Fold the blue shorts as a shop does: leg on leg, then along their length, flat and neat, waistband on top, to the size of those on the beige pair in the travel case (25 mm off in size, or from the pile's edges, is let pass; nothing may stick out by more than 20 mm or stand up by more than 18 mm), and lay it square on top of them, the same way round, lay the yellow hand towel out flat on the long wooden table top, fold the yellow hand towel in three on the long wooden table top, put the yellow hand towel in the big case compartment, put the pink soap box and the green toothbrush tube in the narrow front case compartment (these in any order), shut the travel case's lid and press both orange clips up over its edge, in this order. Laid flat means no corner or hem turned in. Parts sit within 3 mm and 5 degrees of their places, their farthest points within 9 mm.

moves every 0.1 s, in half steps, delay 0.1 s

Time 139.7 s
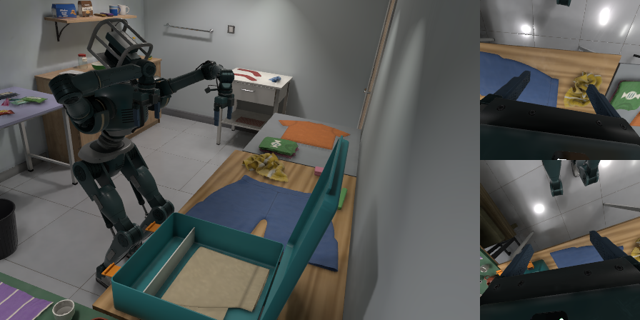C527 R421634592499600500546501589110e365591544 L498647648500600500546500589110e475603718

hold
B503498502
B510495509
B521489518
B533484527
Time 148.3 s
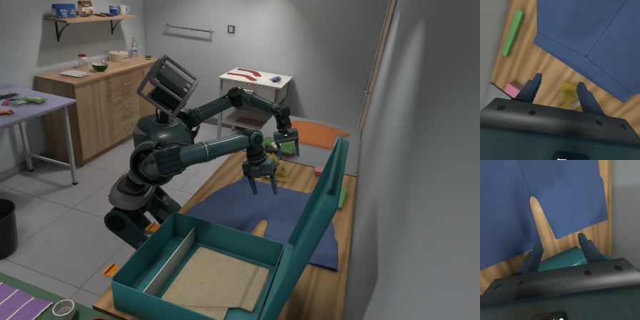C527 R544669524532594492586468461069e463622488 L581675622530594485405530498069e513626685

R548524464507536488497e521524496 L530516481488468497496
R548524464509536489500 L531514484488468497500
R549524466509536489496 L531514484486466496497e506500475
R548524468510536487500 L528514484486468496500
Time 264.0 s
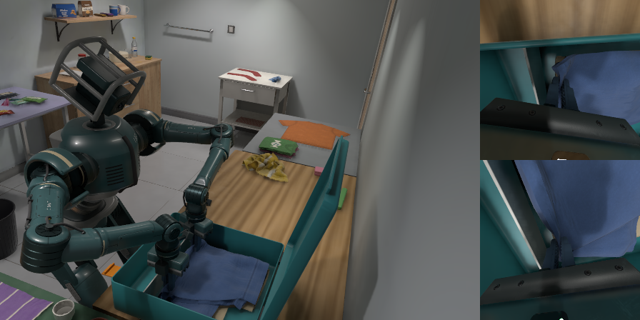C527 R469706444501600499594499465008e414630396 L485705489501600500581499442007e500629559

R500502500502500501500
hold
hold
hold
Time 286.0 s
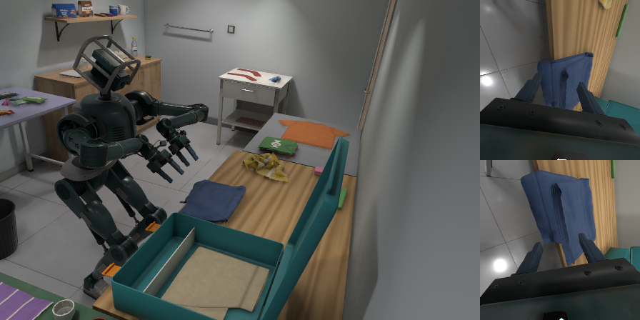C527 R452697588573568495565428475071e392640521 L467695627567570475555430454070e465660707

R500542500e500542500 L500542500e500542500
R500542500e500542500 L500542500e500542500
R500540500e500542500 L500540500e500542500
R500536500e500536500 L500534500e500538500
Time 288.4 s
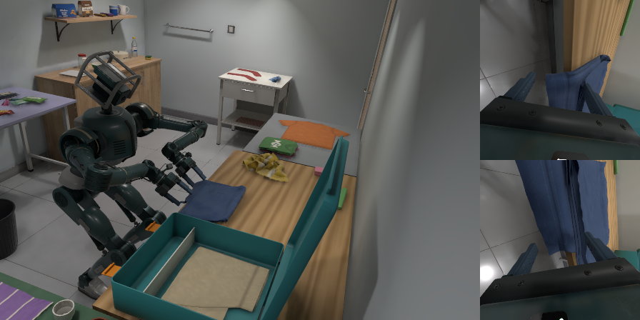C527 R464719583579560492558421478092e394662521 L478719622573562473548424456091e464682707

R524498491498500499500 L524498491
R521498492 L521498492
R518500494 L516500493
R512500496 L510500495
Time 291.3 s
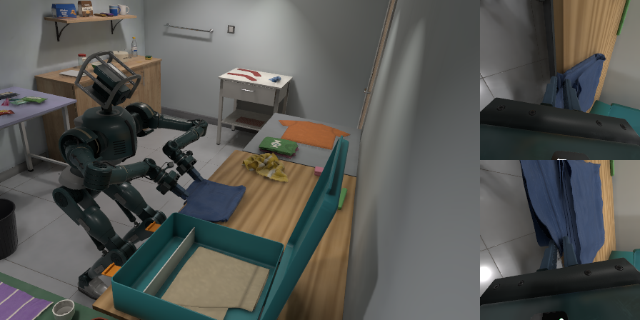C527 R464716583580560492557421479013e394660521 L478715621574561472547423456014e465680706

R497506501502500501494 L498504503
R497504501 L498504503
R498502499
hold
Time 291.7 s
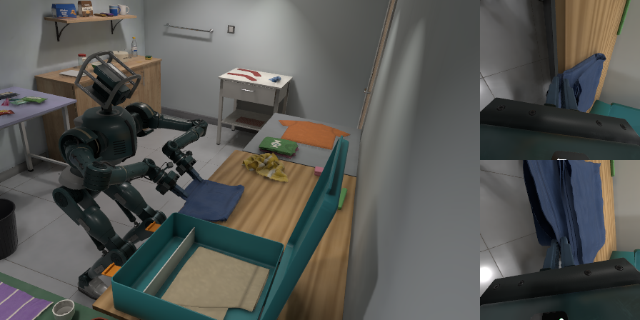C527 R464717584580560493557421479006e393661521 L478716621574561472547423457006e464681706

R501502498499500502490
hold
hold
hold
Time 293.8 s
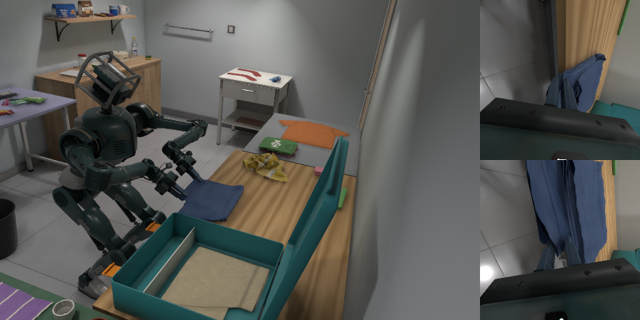C527 R462718584579560492558421479024e394661521 L478716621574561472547423456006e464681707

R495508504500500500527
R498506503
R499508502500500500522
R499506502
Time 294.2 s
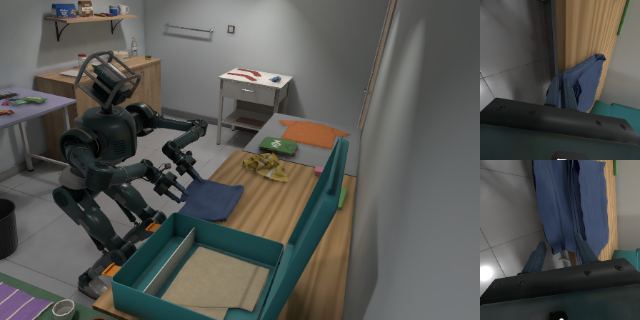C527 R461719585580560492558421479060e395661522 L478716621574561472547423456006e464680707

R502508501500500500517
R504508500
R508508498500500500517
R508506498
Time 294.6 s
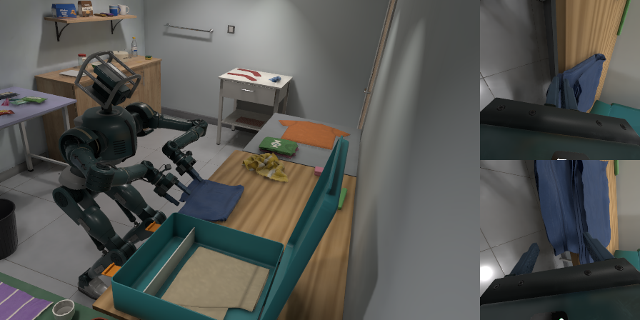C527 R461721585580560492558421479086e395663522 L478716621574561472547423456006e464680707

R509506496500500500516
R511504497
R514504497
R518500497
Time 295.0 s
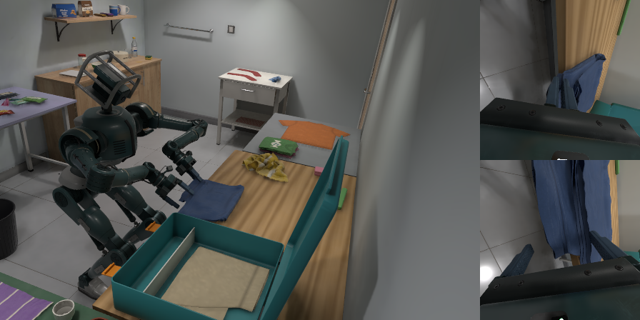C527 R463722584580560492557421479110e396663522 L478716621574561472547423456006e464680707

R522500495
R526498492
R527498491
R524496491
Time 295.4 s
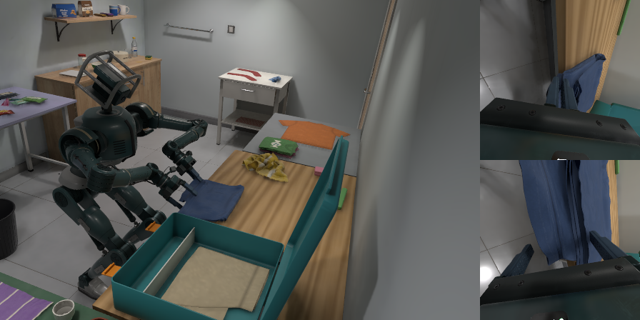C527 R467722583580560492558421479110e396663523 L478716621574561472547423456006e464680707

R521496492
R519496493
R518496494
R511498497
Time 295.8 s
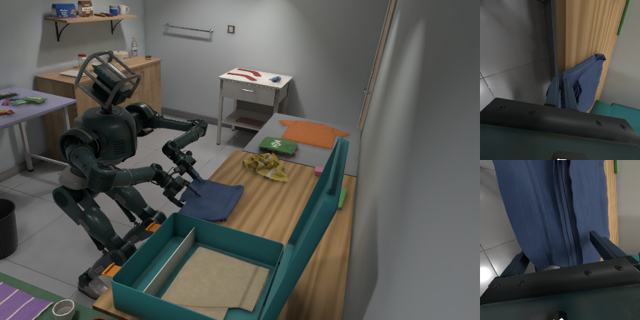C527 R472721581580560492558421479110e396663523 L478716621574561472547423456006e464680707

hold
hold
hold
R497494501500500500496
R493488503500500500491
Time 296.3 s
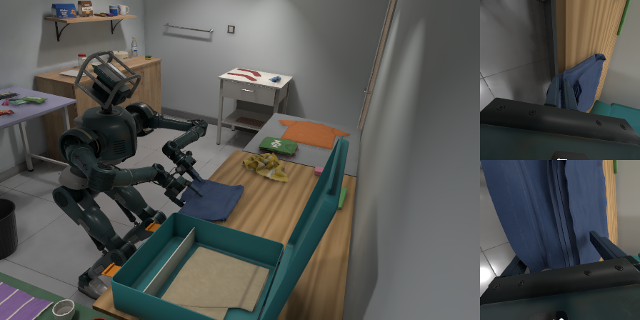C527 R474721581580560492558421479110e397663523 L478716621574561472547423456006e464680707

R491486504e497486498
R491488504500500500496e497486498
R492490502e497490498
R492490502500500500492
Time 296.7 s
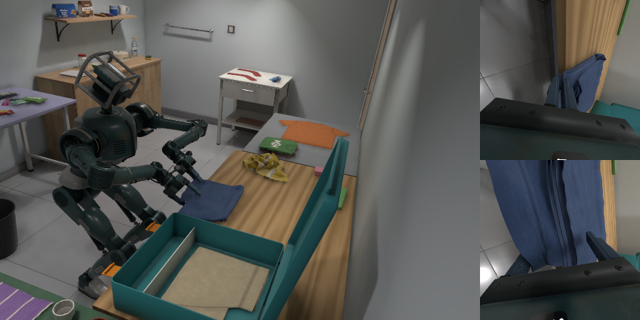C527 R472719582580560492558421479097e396661523 L478716621574561472547423456006e464681707

R491492504
R491494504500500500492
R491496504
R491496504500500500493
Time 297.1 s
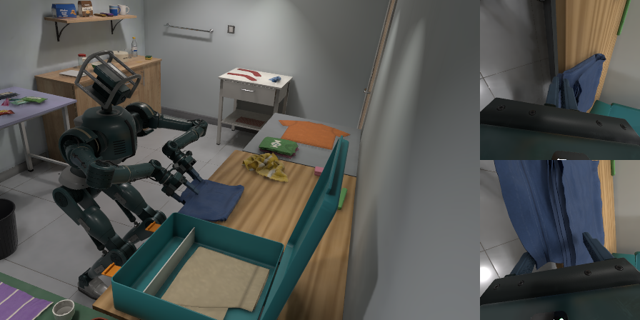C527 R470717582580560492558421479081e395660523 L478716621574561472547423456006e464680707

R491496504
R491496504500500500492
R491498504
R492498502500500500491
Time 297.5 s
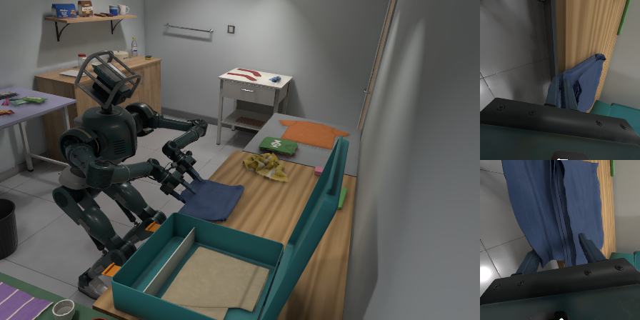C527 R468716583580560492558421479067e395659522 L478716621574561472547423456006e464680707

R492498502
R493500503500500500491
R495500501
R495502501500500500491
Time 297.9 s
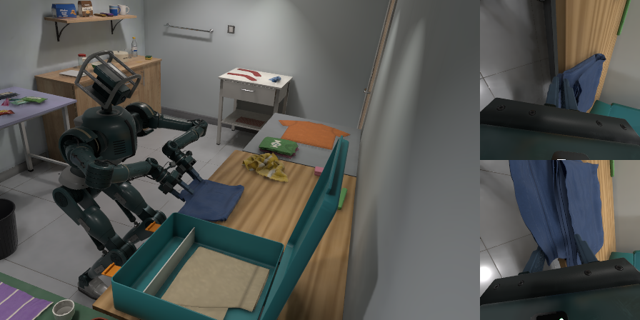C527 R466716584580560492557421479049e395659522 L478716621574561472547423456006e464680707

R495500501
R495502501500500500491
hold
R497502501500500500491
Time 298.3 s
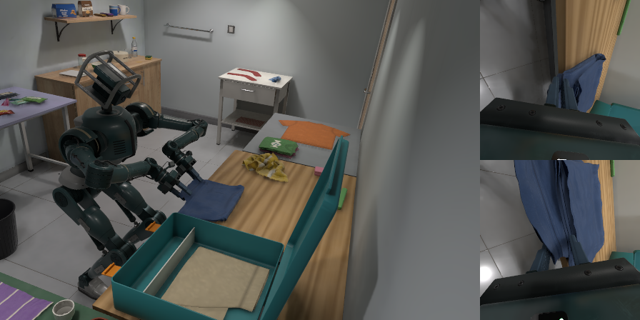C527 R465716584580560492557421479032e395660522 L478716621574561472547423456006e464680707

R497500501
R497500501500500500490
R498500499500500500490
R497502501500500500493
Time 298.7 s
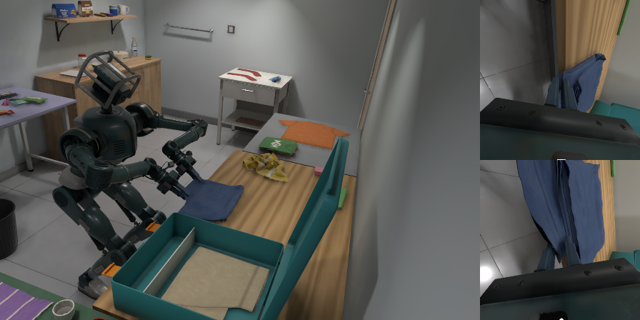C527 R465716584580560492558421479015e395660522 L478716621574561472547423456006e464680707

hold
R497504501
R498504499
hold
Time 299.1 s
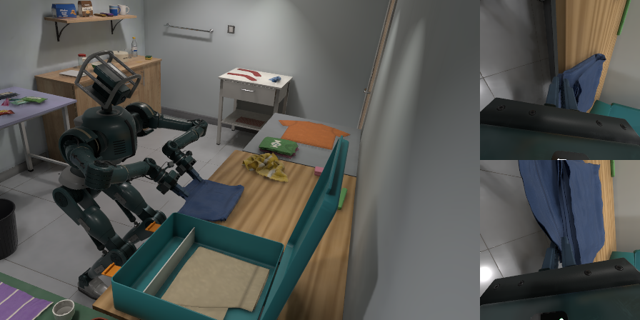C527 R464716584580560493557421479008e394660522 L478716621574561472547423456006e464680707

R498502499
hold
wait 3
R500492500 L500494500502500501500
R500484500501500503500 L501484498502500504500
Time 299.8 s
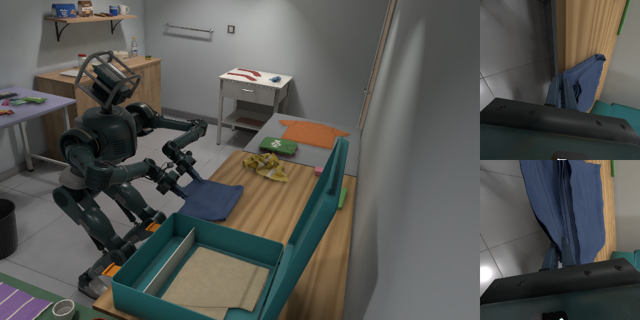C527 R464717584580560493557421479008e394660522 L478716621574561472547423456006e464680707

R503470499501500505500 L504470498501500505500
R507462497502500508500e492462502 L507462497503500507500
R509454496505500508500 L509456496503500507500
R511452497505500508500 L512454496503500507500e503468495
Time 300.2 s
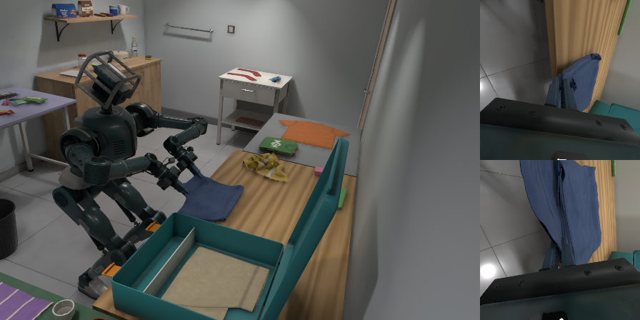C527 R465710584577563493561424478008e393656522 L478710621571565473550426455006e465677706

R515448495502500508500 L515450495503500507500e503462495
R519444493500500507500 L519448493503500507500
R522444490503500507500 L523444489503500507500
R526440488503500507500 L529440487503498507500
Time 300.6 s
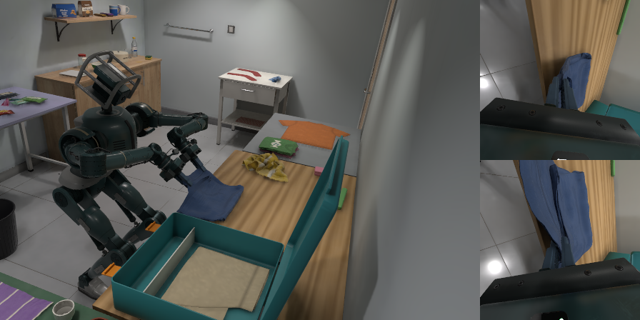C527 R468700583574568495565428477007e391648522 L482699619568569474554430454006e466671705

R529438487503500507500 L532438487503498507500
R532436487501500505500 L533438485503500507500
R533438485501500505500 L533440485504500505500
R531440484503500507500e500474512 L533440485502500504500
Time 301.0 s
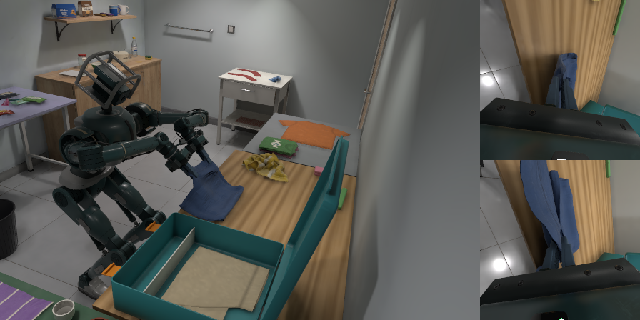C527 R475687580570571496568431475007e389643523 L488686616564573476558434452006e466664702

R531440484503500507500e501472514 L534440483501500505500
R532440482 L535442484
R535442481501500503500 L536442482502500504500
R535440481501500505500 L538442481502500504500
